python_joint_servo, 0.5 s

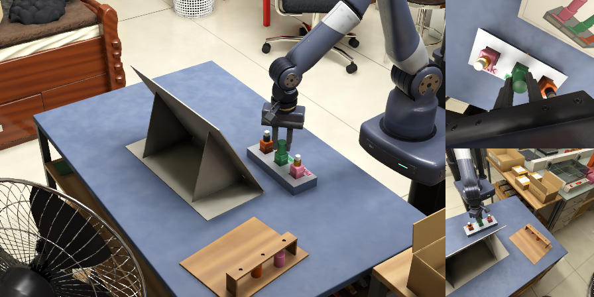R joints 17 32 98 0 50 -58, 449 -121 90, 0 0 -100, 65 -76 0, 25. Torso joints 432. Base. Camera 1508 997 1150, -50 -65 -57, -79 61 -1
arm.servo_j([0.301, 0.560, 1.704, -0.003, 0.878, -1.004])
arm.gripper.move(0.025)
torso.move(0.432)
base.move(0.000, 0.000, 0.000)

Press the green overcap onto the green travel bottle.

arm.servo_j([0.300, 0.563, 1.702, -0.003, 0.877, -1.003])
arm.gripper.move(0.040)
